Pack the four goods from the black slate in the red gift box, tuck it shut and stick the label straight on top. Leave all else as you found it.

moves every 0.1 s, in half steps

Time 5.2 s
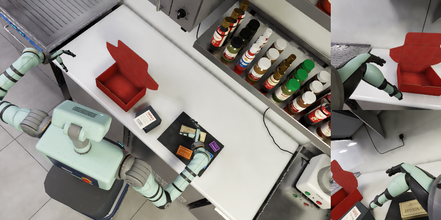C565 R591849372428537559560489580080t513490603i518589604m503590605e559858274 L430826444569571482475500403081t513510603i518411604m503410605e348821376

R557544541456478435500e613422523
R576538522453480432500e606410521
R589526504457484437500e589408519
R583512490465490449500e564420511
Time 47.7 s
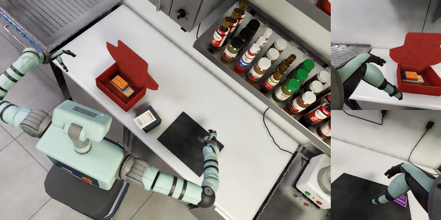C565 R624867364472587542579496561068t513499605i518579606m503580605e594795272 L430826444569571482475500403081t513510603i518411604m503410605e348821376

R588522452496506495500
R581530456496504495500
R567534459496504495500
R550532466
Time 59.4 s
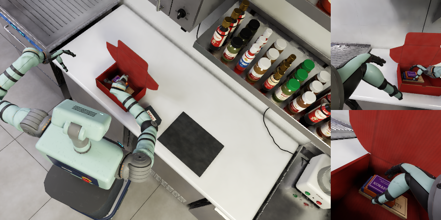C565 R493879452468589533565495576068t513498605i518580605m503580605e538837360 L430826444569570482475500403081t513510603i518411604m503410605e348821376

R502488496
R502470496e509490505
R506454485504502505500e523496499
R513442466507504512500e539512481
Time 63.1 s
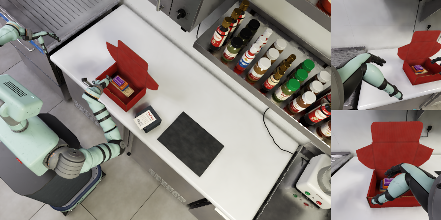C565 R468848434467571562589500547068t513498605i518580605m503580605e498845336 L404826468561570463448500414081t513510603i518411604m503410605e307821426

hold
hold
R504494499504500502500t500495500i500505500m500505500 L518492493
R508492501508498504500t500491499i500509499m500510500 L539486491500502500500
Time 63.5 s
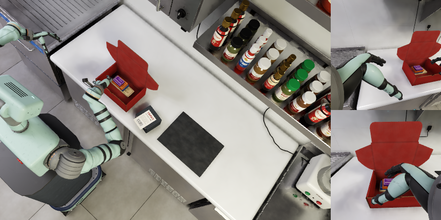C565 R469847434466570563589500547071t513497605i518581606m503581606e498845335 L406825467561571463448500414081t513510603i518411604m503410605e308820427

R514492501509498505500i500508499 L559480487500504500500
R518490503512498508500 L574474482500504500500
R522488505515498508500 L587470479500504500500e559486555
R524486504516498510500 L594468478502506499500e574494558
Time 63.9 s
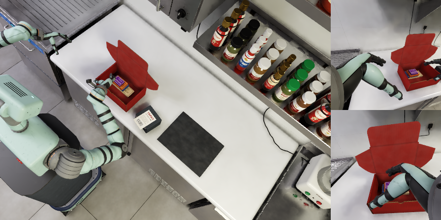C565 R473846436462562569588501548080t513490603i518589604m503589606e501845332 L422821465559571461445499416081t513510603i518411604m503410605e318816438

R524486504517496511500 L596468477502506499500e582496554
R525484505520496512500 L596468477500504500500e589498550
R526484507522496510500 L599468477499504498500
R526486507520496512500 L599468477500506497500
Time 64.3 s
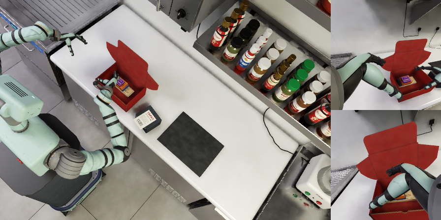C565 R478842438455548575586501551080t513490603i518589604m503590606e504845327 L443815460557571458442499419081t513510603i518411604m503410605e337815449

R528484505522498513500 L597466476502506499500
R526484507522498513500 L597468476502504499500
R526486507520496512500 L597468476502504499500
R526486507520496512500 L597468479502506499500
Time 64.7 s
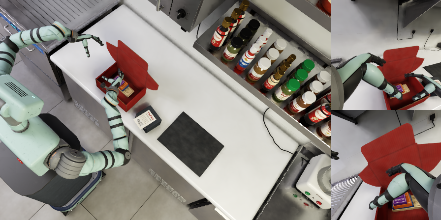C565 R484839440449532580585501553080t513490603i518589604m503590606e504846324 L465809456555571456438500421081t513510603i518411604m503410605e359812454

R526484507520498512500 L597470479502506499500e607490499
R525486508519498510500 L598472480502504499500
R522488508517498511500 L598476489
R519488505516498510500 L595484498500502500500
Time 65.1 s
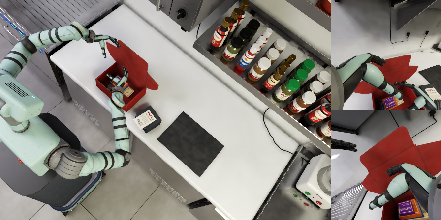C565 R490836443446515583584501555080t513490603i518589604m503590606e504847323 L487803453554571454435500424081t513510603i518411604m503410605e382808453

R515490503514498507500 L586492506
R513490503512498505500 L571498511
R508492504509498505500 L553500510
R504492502507498505500 L536500509
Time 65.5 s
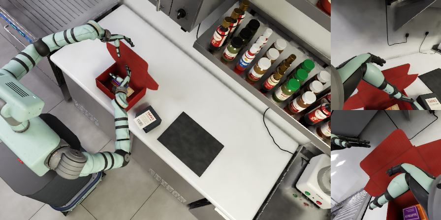C565 R493834444444505582583500556080t513490603i518589604m503590606e503847323 L503803455553571453435499424081t513510603i518411604m503410605e397804448

L518500503
R499496498
hold
L497496500
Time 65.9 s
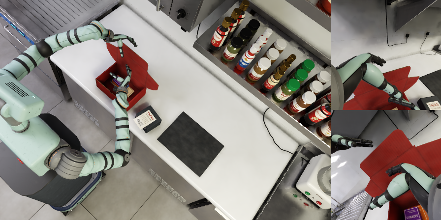C565 R494834444443503582582500557080t513490603i518589604m503590606e503847323 L506803456553571454435500424081t513510603i518411604m503410605e400803447

hold
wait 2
R497496500 L497496497
R496496501 L495494497
hold
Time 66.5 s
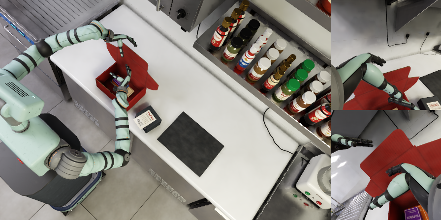C565 R494834444443503582582500557080t513490603i518589604m503590606e503848323 L505803456553571454435500424081t513510603i518411604m503410605e400803447

hold
hold
R512496529 L501532492
R522496557 L499562483
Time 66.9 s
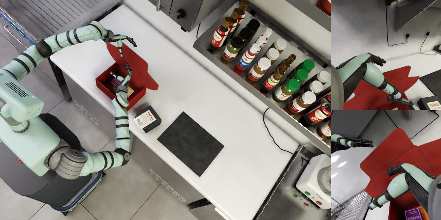C565 R495834447443503582582500557080t513490603i518589604m503590606e503846326 L505806455553571454435500424081t513510603i518411604m503410605e399805447

R515498542 L488544476
L474512469
L468502465
R498496494 L468502462
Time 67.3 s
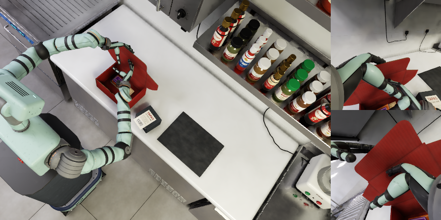C565 R497834453443503582582500557080t513490603i518589604m503588606e503844330 L501812450554571454435500424081t513510603i518410604m504410605e394811448

R497500497 L472508463
R500502500m501503499 L474516469
R503504503i500502499m501504499 L476526471i500502501m500505501
R501506504m500505498 L477534472
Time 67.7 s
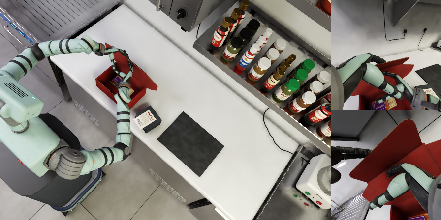C565 R496834452444503582583500556080t513490603i518587605m504586606e502844330 L495816442554571455435501424081t513510603i518410604m505405604e389816449

R500508503m499506498 L481542477m498508502
R501510502m499507498 L487546482m498508502
R503522500i500503499 L493544488m497508502
R502532499m499506499 L498542494m497508502
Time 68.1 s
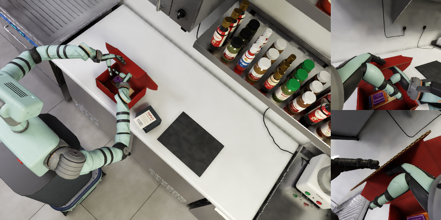C565 R496838452443503582582500557080t513490603i518587605m504588605e501845330 L492825439554571455435501424081t513510603i518411604m505408605e384822448

R492536491m498506499 L505540503
R485536482 L511536509m497507501
R479534475m499501500 L513532513
R478532474m500497501 L514530514500500500500m498499500
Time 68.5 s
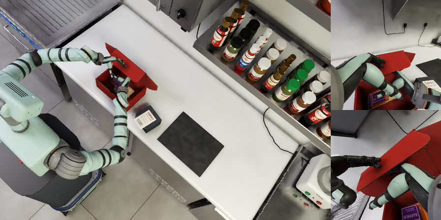C565 R494846449444503582582500557080t513490603i518589604m503594604e497851327 L494832441554571454435500424081t513511603i518411604m503417606e384826446

R481532474m501496501 L514526514m498497500
R482530479 L512522511m498495500
R490518488 L506514508m498494500
R499504496 L501504502m498494500
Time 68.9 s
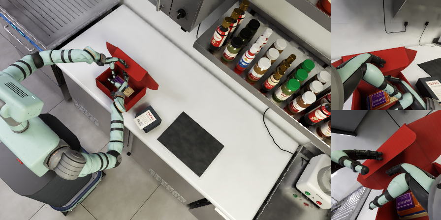C565 R490852445443503582582500557080t513490603i518589604m504590605e493855323 L496837443554571454435501424081t513510603i518411604m503415606e386827445

R511496488499502493500 L494488492m499494499
R523490478496504485500 L486470486m499495499
R536484465493506480500e538482468 L482450491m499496499
R544480456492508472500 L483434501m499497499
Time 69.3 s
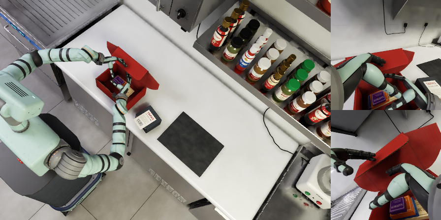C565 R496851441447511584584494554080t513490603i518589604m504590605e497854318 L494831441554571454435501424081t513511603i518411604m503410605e384825447

R551478452491508468500 L481430527503500500500
R556478448491508468500 L476440546507498499500
R556478448490508466500 L467462551517496499500m501501500
R556478448490510466500 L460484546527494498500m501502500
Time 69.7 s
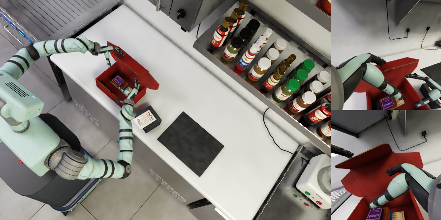C565 R508848430458530585583476550080t513490603i518589604m504590605e507847307 L489819450555574460436506423081t513511603i518411604m502408605e380818451

R554478447490510466500 L457494542531492497500
R554478447490508466500e535458452 L455496540534492497500
R556478448490508466500e532456457 L457496542533492499500
R557480452490510466500e525460461 L458498543531494497500
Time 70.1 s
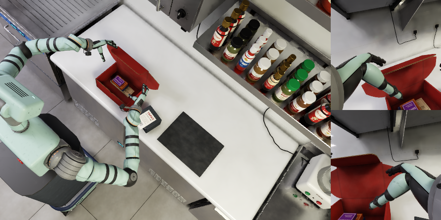C565 R522844418474546585578459546080t513490603i518589604m504590605e514839296 L479819461558580483441527424081t513511603i518411604m503410605e371818452

R554482462490510466500 L458498543531494497500
R552482475490510466500 L457498542531492497500
R549482490490510466500 L457500542531492497500
R548484501489510465500 L461502543533492499500
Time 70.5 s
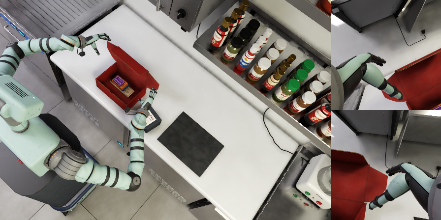C565 R534841412493556582569443545080t513490603i518589604m504590605e517832292 L470819471560580506446546430081t513511603i518411604m503410605e361821452

R548486514489510465500 L469508547533492499500
R546486524490510466500 L476514552531492497500
R546486530490510466500 L485522557533492496500
R546488530490510466500 L495530562533492496500
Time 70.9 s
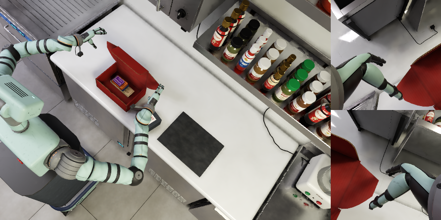C565 R546839417515562577555430545080t513490603i518589604m504590605e520829299 L465823484561574529451564441081t513511603i518411604m503410605e356825449

R546488530490510466500e506490545 L503536566531492497500
R543488529490510466500e505490543 L510542565529492497500
R539490525491508471500e501496541 L515540558526494497500
R532490520492508475500e498498535 L514534548522496498500
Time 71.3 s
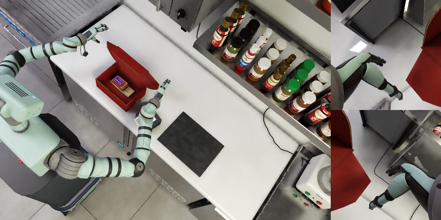C565 R557837424535561571540422548080t513490603i518589604m504590605e521828308 L467831499560564547455576454081t513511603i518411604m503410605e360833446

R524490514496506480500e498498528 L510526536517496499500
R516492510497504487500e496500524 L505518525512496498500
R508494504498502491500e497502515 L503508510506498498500
hold
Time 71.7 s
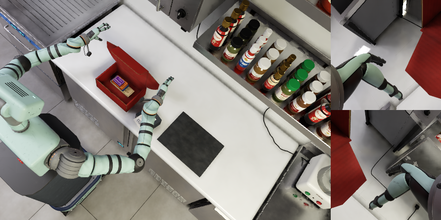C565 R562836426544559568532419549080t513490603i518589604m504590605e520827312 L469836506560559554456581460081t513511603i518411604m503410605e366837443

L499496498
hold
R498498504t500502501i500498501m500497500 L502498499t500497501i500502501m501504501
R493506526 L526504499t500492502i500505502
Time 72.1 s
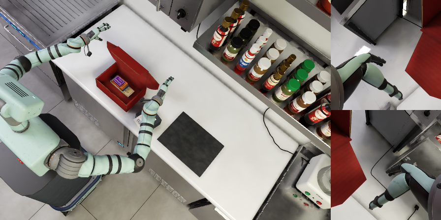C565 R562836427545559568532419549080t513490603i518588604m504589605e520828313 L469836506560559554457581460081t513510603i518412605m503410605e366838443

R489510546 L550510497t500498500i500502500m500503500
R485506541500502500500 L545508491t500490502i500507502m500505500
R479500525 L529500481t500502499i500498499m500500499
R475494508 L511494475m500499500
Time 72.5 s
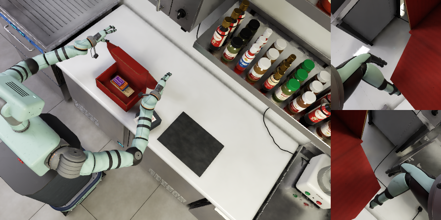C565 R559839435545559567533419549080t513492604i518587605m504587605e517830321 L479839504560559554457581460074t513503605i518419607m503415605e375839440

R475494492 L495492475t500505499
R477494485 L489494475t501504500
R479494484 L489496475t503502500
R476496484501500502500e503502485 L487496475
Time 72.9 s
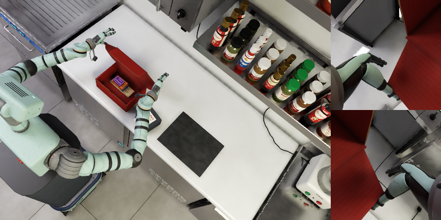C565 R555838433545559567532419549080t509491603i518587605m504587605e517831318 L477838500560559554456581461081t508510603i518417606m503413605e373841439

R473494483503500500500t505501501 L485494473502500499500t506499501
R469492482504498499500t507501501 L486490468503502495500t507499501
R465490483506494498500t508502501 L488490463504506492500t508499501
R460488487509488495500 L494488458505512493500t509498501
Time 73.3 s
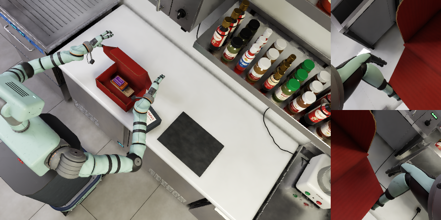C565 R549837429544556570530417548080t510491604i518587605m504587605e517833313 L474837494563556554457583464081t510510603i518417606m503413605e368845437

R458488491510482497500t507502501 L498488457506516492500t507497501
R456488495510480497500t506501501 L500490456507520489500t506497501
R455490499512476495500 L504490455505524491500t504498501
R455490506510472497500 L514490457504528492500
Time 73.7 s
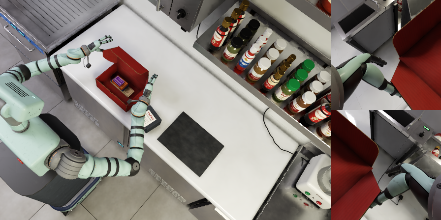C565 R539835429534549580519413545080t515491604i518587605m504587605e515837309 L475835484574549546458587474080t516508604i518417606m503413605e364847435

R458492515504468499500t502502501 L519492461500532494500t501498500
R461494519503466500500t501502500 L523494465500536497500t500498500
R465494521501464502500t500502500 L525494471500536500500t499499500
R473496520500464500500t499502500 L525494477500536500500
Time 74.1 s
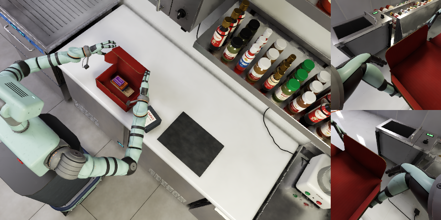C565 R530834433513547587507412546080t515492604i518587605m504587605e512841312 L481834475584547526455588487080t514508604i518417606m503413605e364842440

R477496519500464500500e472520544 L524494482500536500500t500499500
R479500518500466500500t501501501 L521500482500534500500i501496499
R481506511502470499500t502502501 L516506482502530499500t501497500
R476512494506478498500 L498512476503522497500t501497500i501496498
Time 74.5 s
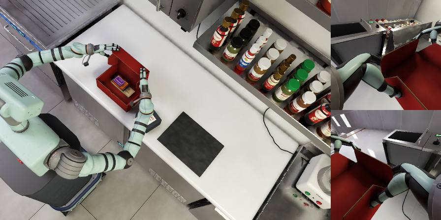C565 R525835437491547588494412546080t514493604i518587605m504587605e507843320 L485835471588546504454589499081t513508604i518414605m503413605e369835444

R472518476507486496500t501501500 L481518469506514495500t501497500i500498499
R469520469508490494500 L473520465508510494500t501497500i499500500e486534478
R467522467509490492500 L473522465509510492500i500499500e486534478
R469522469509488492500t501499500 L475522467509512492500e489526481
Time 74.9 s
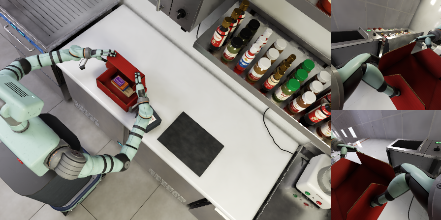C565 R519840431485542589485410540080t513493604i518587605m504587605e503849317 L480840464590543498458590509079t512504603i517413605m503413605e365841440

R471522472506488492500 L477522467509512492500e489522483
R473524473508488491500 L477524467509512492500e489518483
R473528471508488491500 L476528468509512492500t503499501e492518484
R471528472506488492500i500498500 L477528470510512494500e493516485
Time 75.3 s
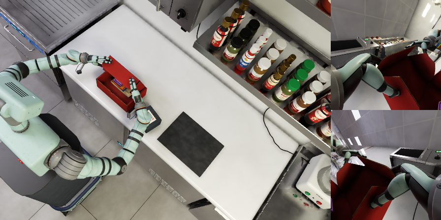C565 R513845425479538590476409533080t512491604i518588605m503588605e499853313 L475845457592538493464591519079t512504603i518413605m503412605e362845437

R474528475506488492500i500498501m500498501 L480526473509512495500i500501500
R484518484505492496500 L489516483t503499500
R495504497502496499500 L498504494502502499500m500502500
Rt502502501m500497500
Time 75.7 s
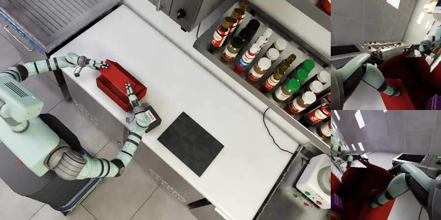C565 R510849422475535590471408528080t512491604i518586605m503588605e498855312 L473849453593536489468591525078t513505604i518415606m503412605e361847435

Ri500501500 Li500498499
Li500497499
Rm500497500 Li500496499
Lm501502501
